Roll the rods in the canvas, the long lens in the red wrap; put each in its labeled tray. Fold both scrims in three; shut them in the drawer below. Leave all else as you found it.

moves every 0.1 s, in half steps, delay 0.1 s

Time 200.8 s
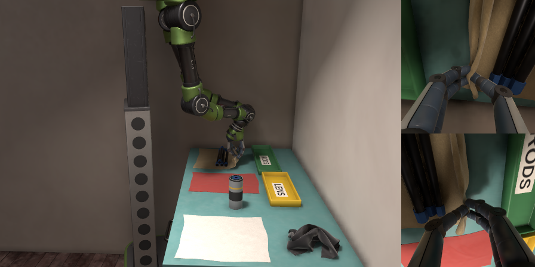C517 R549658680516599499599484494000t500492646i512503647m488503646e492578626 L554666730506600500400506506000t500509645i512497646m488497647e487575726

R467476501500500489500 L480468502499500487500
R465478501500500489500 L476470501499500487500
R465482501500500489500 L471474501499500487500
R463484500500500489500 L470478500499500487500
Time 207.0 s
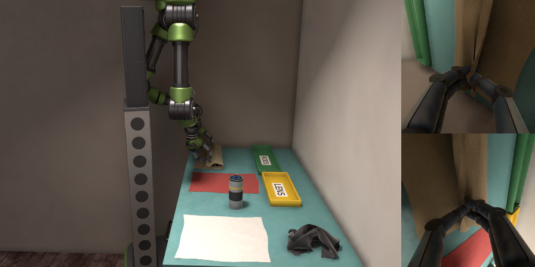C517 R511665682564577496577436496000t500492646i512503647m488503646e480578604 L516663732564577496424564505000t500509645i512497646m488497647e419569716

hold
hold
hold
Rt500521488i500484491m500487493 Lt500480489i500513493m500515492
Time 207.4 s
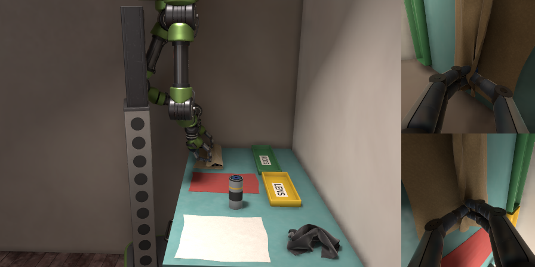C517 R511665682564577496577436496000t500492646i512503647m488503646e480578604 L516663732564577496424564505000t500509645i512497646m488497647e419569716

Rt500508494i500496496m500499497 Lt500492495i500501497m500503496
Rt500493499i500511499m500512500 Lt500507499i500488500m500488499
Rt500487500i500516500m500517501 Lt500513501i500483501m500483500
Rt500485502i500517501m500517502 Lt500515502i500483502m500483501
Rt500491501i500510501m500509501 Lt500509501i500490501m500490501
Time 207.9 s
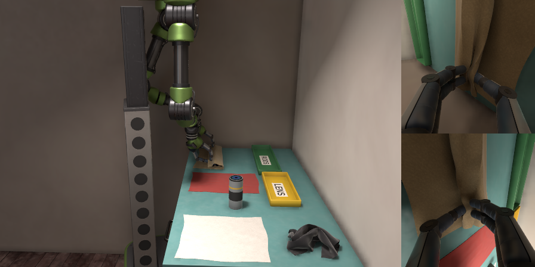C517 R511665682564577496577436496018t500481645i512517646m488517646e480578604 L516663732564577496424564505019t500519645i512483646m488483646e419569716

Rt500497500i500504500 Lt500502500i500497500m500497500
hold
hold
Lt500497499i500503499m500503499
